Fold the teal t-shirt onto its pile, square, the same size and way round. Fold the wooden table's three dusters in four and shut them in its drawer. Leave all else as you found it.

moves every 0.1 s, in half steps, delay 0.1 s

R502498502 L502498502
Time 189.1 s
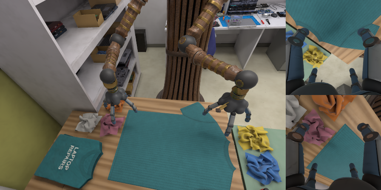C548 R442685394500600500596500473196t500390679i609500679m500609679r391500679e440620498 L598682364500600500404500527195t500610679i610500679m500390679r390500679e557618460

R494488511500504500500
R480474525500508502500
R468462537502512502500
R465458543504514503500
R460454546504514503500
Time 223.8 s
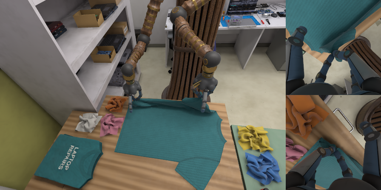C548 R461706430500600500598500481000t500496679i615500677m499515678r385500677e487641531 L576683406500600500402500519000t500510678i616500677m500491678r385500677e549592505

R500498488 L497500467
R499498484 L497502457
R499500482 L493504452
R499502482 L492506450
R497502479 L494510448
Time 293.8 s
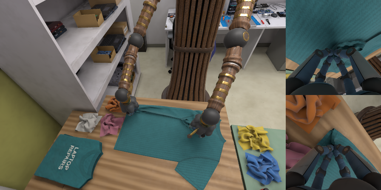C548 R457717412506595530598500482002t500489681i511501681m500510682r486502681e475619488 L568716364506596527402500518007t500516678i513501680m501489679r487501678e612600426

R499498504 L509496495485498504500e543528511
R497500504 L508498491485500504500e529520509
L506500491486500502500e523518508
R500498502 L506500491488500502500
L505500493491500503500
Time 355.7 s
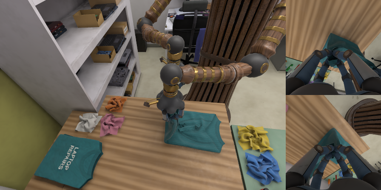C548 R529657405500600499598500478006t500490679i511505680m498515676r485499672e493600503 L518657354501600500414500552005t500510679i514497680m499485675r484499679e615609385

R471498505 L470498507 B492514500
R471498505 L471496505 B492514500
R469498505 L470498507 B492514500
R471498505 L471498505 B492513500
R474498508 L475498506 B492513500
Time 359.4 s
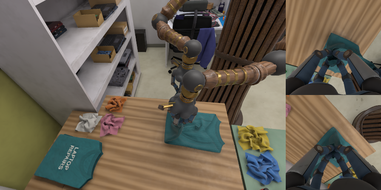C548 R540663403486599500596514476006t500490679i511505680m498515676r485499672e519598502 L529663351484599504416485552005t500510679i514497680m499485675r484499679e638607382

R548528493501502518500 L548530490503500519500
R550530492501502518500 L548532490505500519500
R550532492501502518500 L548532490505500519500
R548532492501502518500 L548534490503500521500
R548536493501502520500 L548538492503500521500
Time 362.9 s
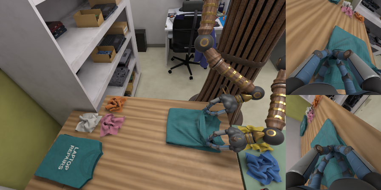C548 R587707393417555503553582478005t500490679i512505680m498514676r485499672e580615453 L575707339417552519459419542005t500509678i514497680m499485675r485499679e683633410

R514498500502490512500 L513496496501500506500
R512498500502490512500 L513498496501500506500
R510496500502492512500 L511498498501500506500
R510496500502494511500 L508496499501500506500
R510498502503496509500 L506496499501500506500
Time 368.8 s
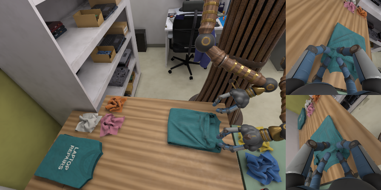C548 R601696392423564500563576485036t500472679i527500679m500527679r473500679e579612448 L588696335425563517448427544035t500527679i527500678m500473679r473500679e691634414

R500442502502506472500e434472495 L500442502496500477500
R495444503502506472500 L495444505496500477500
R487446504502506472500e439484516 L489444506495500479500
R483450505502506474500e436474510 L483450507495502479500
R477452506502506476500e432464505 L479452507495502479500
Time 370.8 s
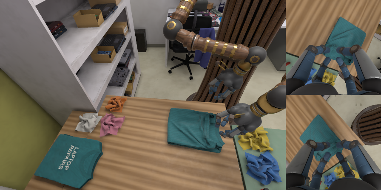C548 R593669398466594506593535485036t500472679i527500679m500527679r473500679e532590454 L583669340458590507421459545035t500527679i527500678m500473679r473500679e689629402

B487446548
B486442553
B486438556
B486436557
B486437557
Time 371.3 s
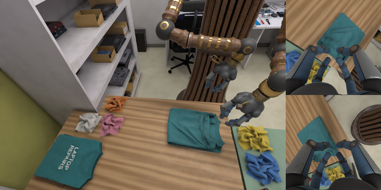C548 R591669413465594499594535503036t500472679i527500679m500527679r473500679e522590454 L594669354457590499413459529035t500527679i527500678m500473679r473500679e685629433

B486439555
B487443551
B488449547
B489456541
B491464533
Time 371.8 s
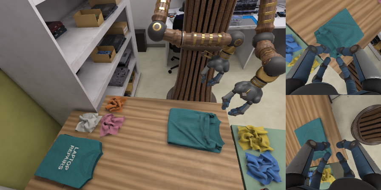C548 R587668426467594492591534522036t500472679i527500679m500527679r473500679e511590453 L601669369459591490409460511035t500527679i527500678m500473679r473500679e675629465

B493473524
B496483515
hold
hold
hold
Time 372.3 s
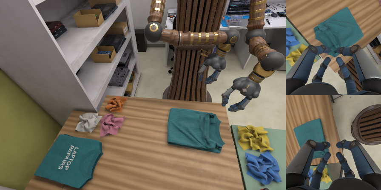C548 R585669430467594490590534528036t500472679i527500679m500527679r473500679e506590451 L602669374459591487409460505035t500527679i527500678m500473679r473500679e669629477

hold
hold
hold
hold
hold
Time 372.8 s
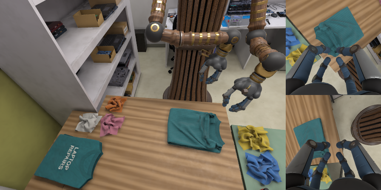C548 R586668430467594490590535528036t500472679i527500679m500527679r473500679e507590451 L603669374459590487409460505035t500527679i527500678m500473679r473500679e669629477

hold
hold
R483498505498498500500t500495500i505500500m500505500r495500500e481480491 L491498503498506498500t500506500i506500500m500494500r494500500
R464498508494496499500t500490500i511500500m500511500r489500500e464464486 L482498501499510496500t500511500i511500500m500489500r488500500
R452498508494496497500t500485500i516500500m500516500r484500500e452468494 L476498500499514494500t500516500i516500500m500484500r484500500
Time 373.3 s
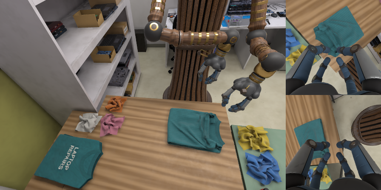C548 R583668430467594488589535528041t500469679i530500679m500530678r470500679e505588451 L602669374460591488408461508041t500531679i530500678m500470679r470500679e669628477

R448498510494496497500t500483499i518500500m500518500r482500500 L473498502499516492500t500517500i518500500m500482500r482500500
R445498511494494499500 L474496500499516492500t500517500i519500500m500481500r482500500
R445498511494494499500t500494500 L471496501497516493500t500517500i519500500m500481500r481500500
R442496511492494499500 L474498500497518491500t500517500i518500500m500482500r481500500
R439496513492494499500 L472498499499518492500t500517500i518500500m500482500r482500500
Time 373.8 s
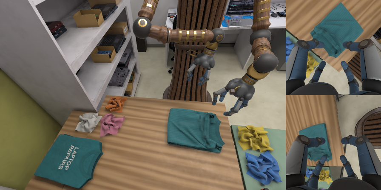C548 R569668432470593480589535530079t500451679i549500679m500549679r451500679e490582453 L595669373465593493408467522095t500558679i557500679m500443679r443500679e670625468

R437496512492492499500 L470496499497520491500t500517500i518500500m500482500r482500500
R436496510492492499500 L470498499497520491500t500517500i519500500m500482500r482500500
R433494514492494499500 L467498501497520491500t500517500i519500500m500482500r482500500
R431494513492494499500e428480545 L465498501497522491500t500518500i518500500m500482500r482500500
R433494514490492498500 L465498501498522489500t500516500i517500500m500482500r482500500
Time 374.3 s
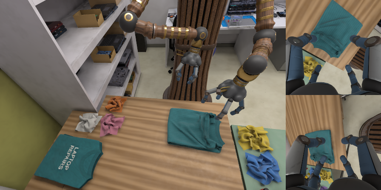C548 R551667435473592471587536534080t500450679i549500679m500549679r450500679e472575460 L587669373473596497412476541151t500586679i586500679m500415679r415500679e669620458

R433494514490492498500 L468496499498520489500t500512500e488468449
R433494514492492497500 L468496499497520491500
R433492514492494497500 L470498497499522492500
R433488514490494498500 L468498499499522492500t500500499
R433488514490492498500 L468498499497520491500
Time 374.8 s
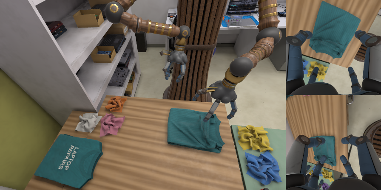C548 R532665438478589461585537537080t500450679i549500679m500550679r450500679e453566474 L578669372482598500420485559181t500601679i599500679m500400679r400500679e665613446

R435488514492492499500 L469498501497520491500
R439486514492494499500 L471498501497520491500
R441484513492494499500 L472498499497520491500
R443484513492494499500 L472498498497520491500
R445484511492494499500 L474498500499518492500
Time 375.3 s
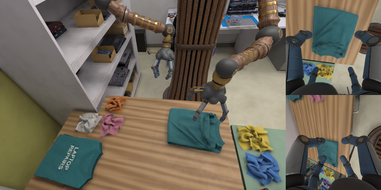C548 R514662441483586452583539540080t500450679i549500679m500550679r450500679e439552488 L569669371491600501433493574180t500600678i599500679m500400679r400500679e657606438

R448484510492494499500e460464571 L478498500499516494500
R452484510492494499500e461482591 L480498501497516493500
R458484511494494497500e468492598 L480496501497516493500
R460486512494494499500e473492593 L480496501499514494500
R464488508494496499500e481494582 L484496499499512496500
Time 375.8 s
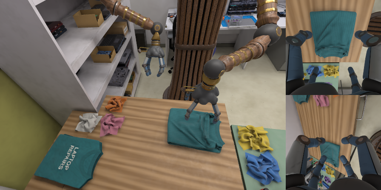C548 R500658444487583446582540542080t500450679i549500679m500550679r450500679e428544510 L562669371498600500445499584180t500600678i599500679m500400679r400500679e650600432

R481492505496498499500e490498549 L492500501
Re497502516
L504498501500500500500
R504498501
L504498503
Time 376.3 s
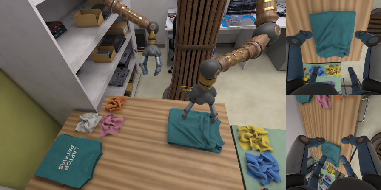C548 R497656444488582444581541542080t500450679i549500679m500550679r450500679e426544522 L560669371500600500449500586180t500600678i599500679m500400679r400500679e647598430

hold
hold
R504498503 L504498503
hold
hold
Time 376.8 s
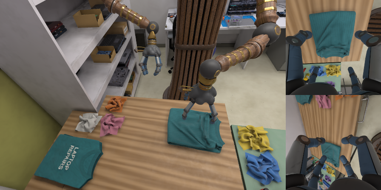C548 R497656444488582444581541542080t500450679i549500679m500550679r450500679e426544522 L560669371500600500449500586180t500600678i599500679m500400679r400500679e647598430

hold
hold
R502500502 L504502503
R502510502e501510496 L504512503e499506494
R504524503e501526496 L504524503e499520492
R504536501e501538496 L502536502e497534495
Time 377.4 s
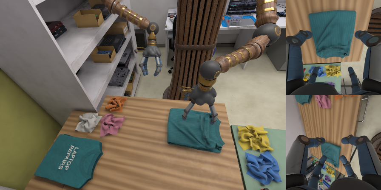C548 R497659444488582444581541542080t500450679i549500679m500550679r450500679e426545522 L560671371500600500449500586180t500600678i599500679m500400679r400500679e647599430

R502546500e501544496 L502544500e492540499
R502552500e503548496 L502550502e492542501
R502544502e501544496 L502546502e494538499
R504538503e501538496 L502538502e496536497
R504536503e501538496 L504536503e496536497
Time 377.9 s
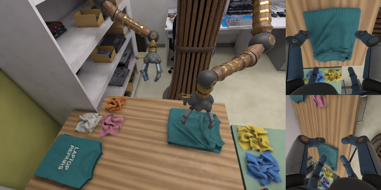C548 R497671444488582444581541542080t500450679i549500679m500550679r450500679e426557522 L560684371500600500449500586180t500600678i599500679m500400679r400500679e647611430

R504538503e501538496 L504536503e494538497
R502540502e501540496 L502540500e494538497
R502538500e501538496 L502538500e494538497
R502536500e501536496 L502536502e494538497
R502538502e501538496 L502538502e496538497
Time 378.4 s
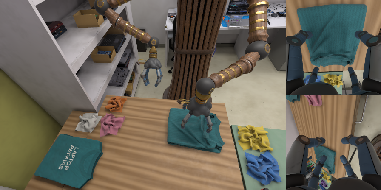C548 R497683444488582444581541542080t500450679i549500679m500550679r450500679e426569522 L560695371500600500449500586180t500600678i599500679m500400679r400500679e647622430

R502540502e500540498 L504540503e496538497
R502532502e500534498 L504534503e496536497
R504520503e499524496 L502520502e497530495
L502506500
R502500500
